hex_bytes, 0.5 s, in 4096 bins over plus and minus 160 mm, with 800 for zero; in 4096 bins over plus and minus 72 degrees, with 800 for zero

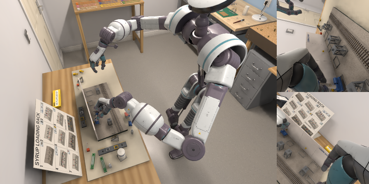R -291 875 1032, 0 100 0, -79 0 -62, 18, tips 21 31 153, 23 85 155, 9 55 93. L -271 976 699, -57 73 -37, 57 3 -82, 0, tips 21 -42 154, 24 -69 156, 9 -55 79. Base. Camera 1958, -1 74 68, 100 1 0

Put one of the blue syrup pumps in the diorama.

800800800800800800D9880080080080080080080080080084A7F6806800800800FFF800800800800800800800800800800800800
